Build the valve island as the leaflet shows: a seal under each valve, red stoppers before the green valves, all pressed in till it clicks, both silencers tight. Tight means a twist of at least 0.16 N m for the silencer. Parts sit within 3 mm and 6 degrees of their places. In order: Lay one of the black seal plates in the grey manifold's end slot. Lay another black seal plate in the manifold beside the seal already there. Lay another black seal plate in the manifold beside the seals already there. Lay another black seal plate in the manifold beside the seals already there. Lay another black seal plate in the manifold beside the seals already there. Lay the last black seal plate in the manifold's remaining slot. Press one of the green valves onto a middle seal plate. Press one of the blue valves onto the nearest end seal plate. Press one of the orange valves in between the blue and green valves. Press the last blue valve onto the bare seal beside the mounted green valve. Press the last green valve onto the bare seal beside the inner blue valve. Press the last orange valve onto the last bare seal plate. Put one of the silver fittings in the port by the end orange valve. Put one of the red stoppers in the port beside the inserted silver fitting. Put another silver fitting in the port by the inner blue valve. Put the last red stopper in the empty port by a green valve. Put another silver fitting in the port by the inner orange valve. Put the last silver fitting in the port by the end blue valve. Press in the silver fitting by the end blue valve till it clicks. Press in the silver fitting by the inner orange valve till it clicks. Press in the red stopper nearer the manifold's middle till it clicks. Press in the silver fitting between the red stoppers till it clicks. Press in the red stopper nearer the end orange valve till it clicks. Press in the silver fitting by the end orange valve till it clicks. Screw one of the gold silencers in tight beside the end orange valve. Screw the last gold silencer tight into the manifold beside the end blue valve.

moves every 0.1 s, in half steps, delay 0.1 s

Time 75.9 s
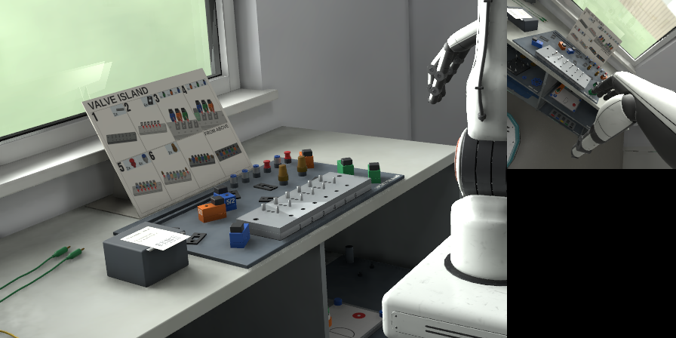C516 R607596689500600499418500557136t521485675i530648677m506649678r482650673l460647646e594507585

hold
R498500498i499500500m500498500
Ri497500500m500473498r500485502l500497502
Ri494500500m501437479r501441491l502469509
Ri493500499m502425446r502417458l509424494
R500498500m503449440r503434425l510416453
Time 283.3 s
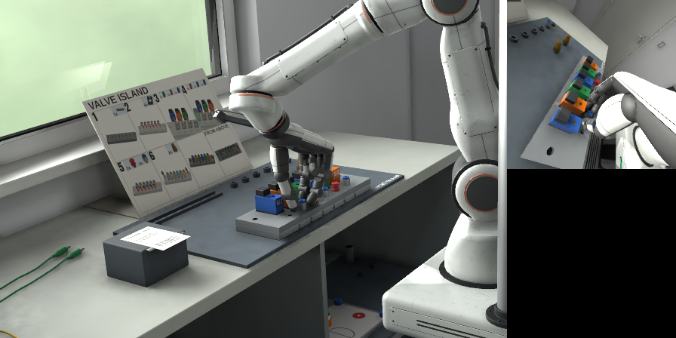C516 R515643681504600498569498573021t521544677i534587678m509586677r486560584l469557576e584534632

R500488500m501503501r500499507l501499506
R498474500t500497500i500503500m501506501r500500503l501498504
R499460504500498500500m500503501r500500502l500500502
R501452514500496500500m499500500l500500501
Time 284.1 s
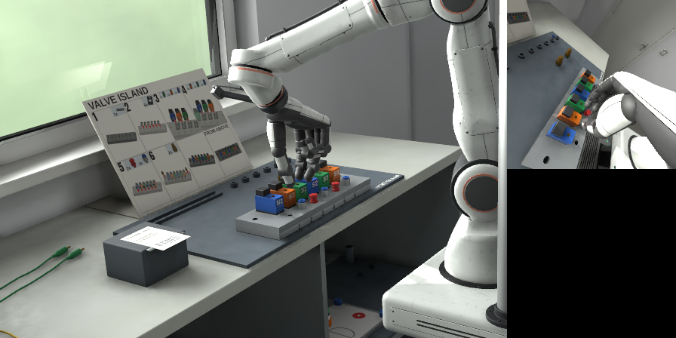C516 R513629691504600498561499579027t521543676i534590678m509591678r486557594l470555584e588534632

R492492625502470502500
R491496632505468503500
R491498632505468503500
R491500632505468503500
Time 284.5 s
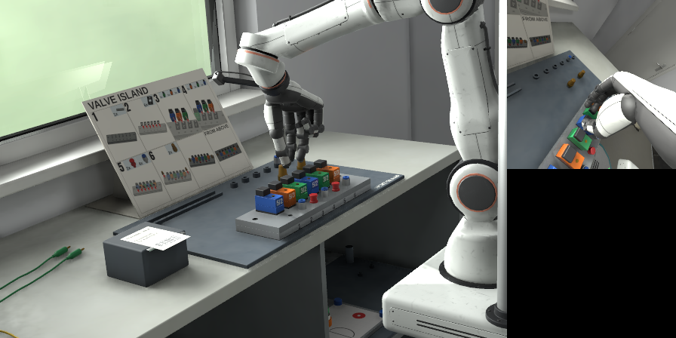C516 R511627715504600498545500590027t521543676i534591678m509591678r486557594l470555584e585534636

R491500632505468505500
R491498632505468505500
R492498634505468505500
R491500632505468505500
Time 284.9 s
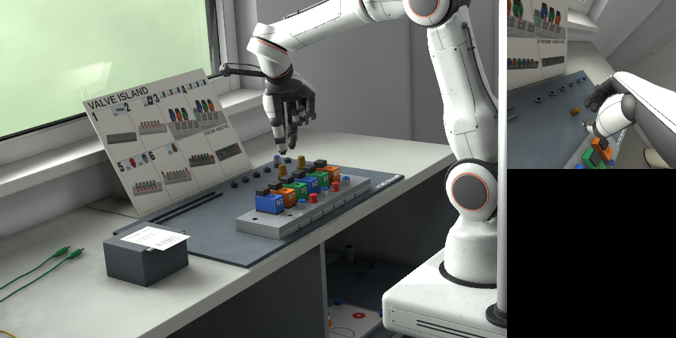C516 R509628743503600498522502598027t521543676i534591678m509591678r486557594l470555584e580537645

R492502623507470505500
R492502611507474505500
R493508597507478503500
R496516578505482503500
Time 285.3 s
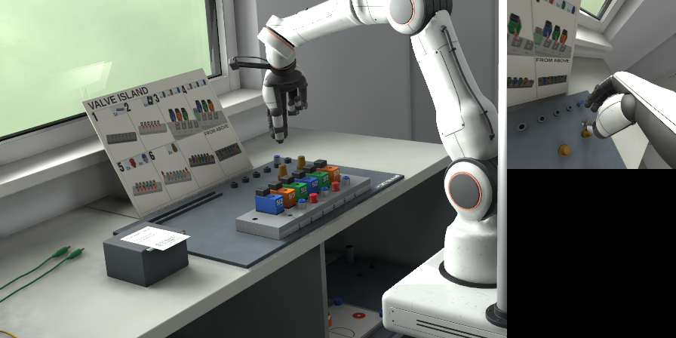C516 R506628770502600499499501600027t521543676i534591678m509591678r486557594l470555584e574542659

R497526553505488503500
R498528533505492503500
R498520513
hold
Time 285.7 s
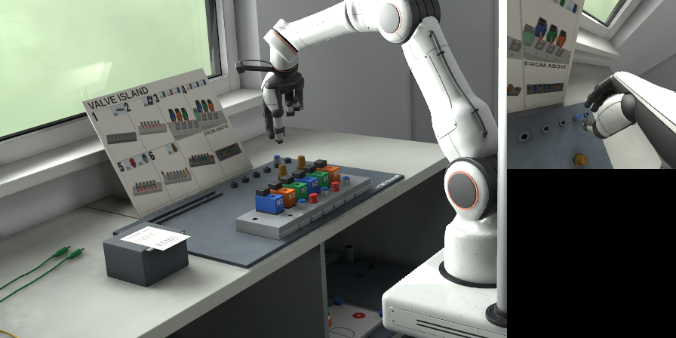C516 R506633783502600500488500599027t521543676i534591678m509591678r486557594l470555584e571547668

hold
hold
hold
hold
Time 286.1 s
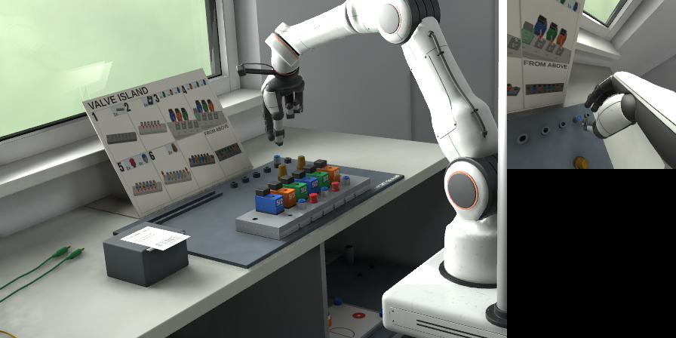C516 R506634784501600501488499599027t521543676i534591678m509591678r486557594l470555584e572547668

R500498498
R498498498
hold
hold
R502498498
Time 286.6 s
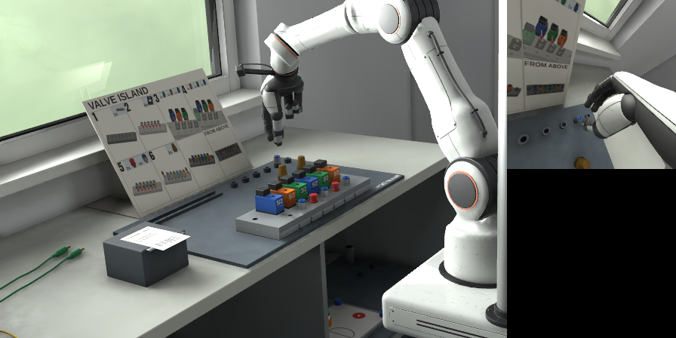C516 R505634784501600501488499599027t521543676i534591678m509591678r486557594l470555584e571547668

hold
R500504498
R497516496498500502500
R497524494
R497524496
R498524498
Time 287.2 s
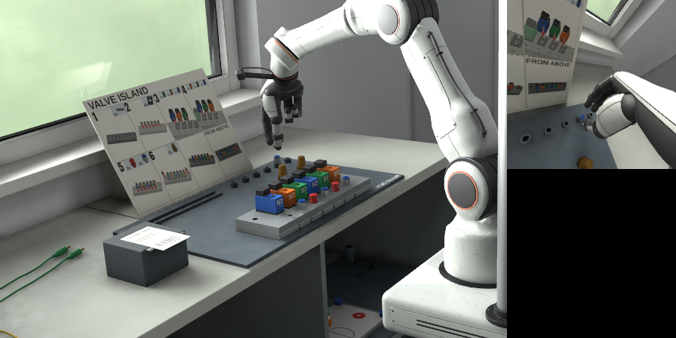C516 R504638783500600500488500599027t521543676i534591678m509591678r486557594l470555584e571547668

R500530498
R502530498
R502524498
R502516498
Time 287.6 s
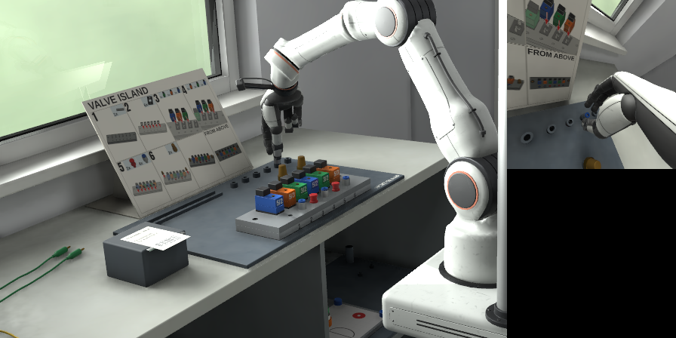C516 R504644783500600500488500599027t521543676i534591678m509591678r486557594l470555584e570549670

R500512498
R500506498
hold
hold
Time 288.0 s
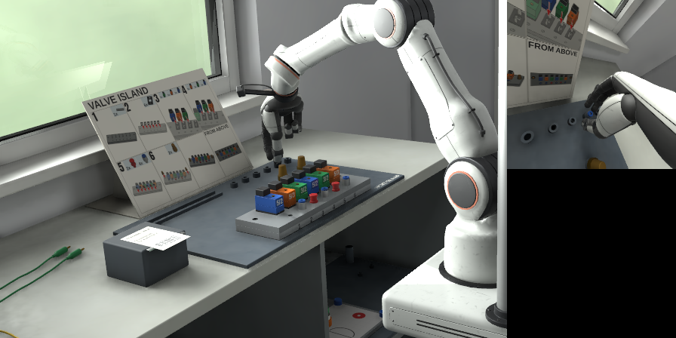C516 R504647783500600500488500599027t521543676i534591678m509591678r486557594l470555584e569549670

Rt500502500i500497500m500497500
R502498500t500505500i500495500m500494500
Ri500495500
Rt500504500i500495500m500494500
Rt500504500i500495500m500494500
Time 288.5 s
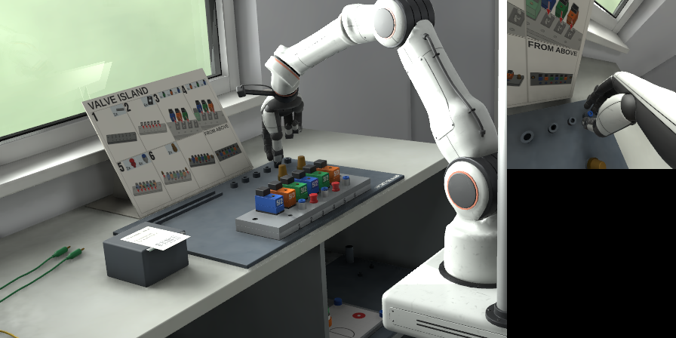C516 R504647783500600500488500599018t522547677i534586678m509586678r486557594l470555584e569549670

Rt500504500i500494500m500494500
Rt500499500i500494500m500499499
Ri500494500
Ri500494500
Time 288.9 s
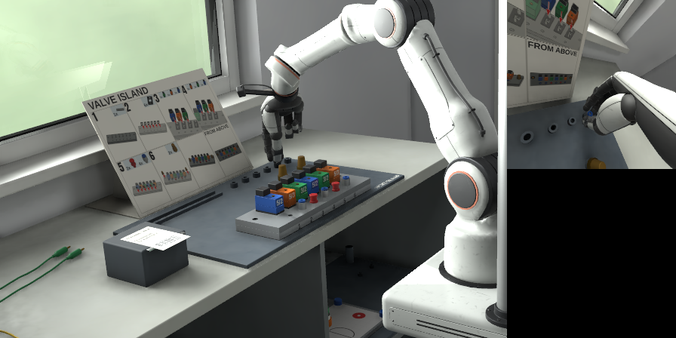C516 R504647783500600500488500599011t522548677i534579678m509582679r486557594l470555584e569549670

Rt500508498i499499499m499496499r500500499l501500499
Rt501512497i499498498m499494499r500500496l501501496
Rt501512497i499498498
Rm500494498r500500496l501501496
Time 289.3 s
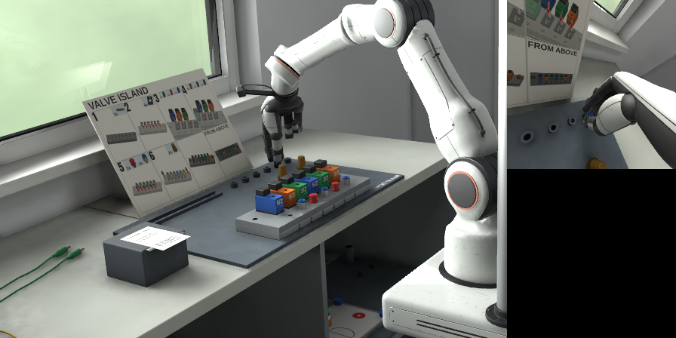C516 R504647783500600500488500599008t522550676i534577678m509581678r486557592l470556583e569549670

Ri499496498r500500496l501501497
Rt500509498m500494497r500500496l501501497
Rr500501496l500501497
Rr500501496l500501497
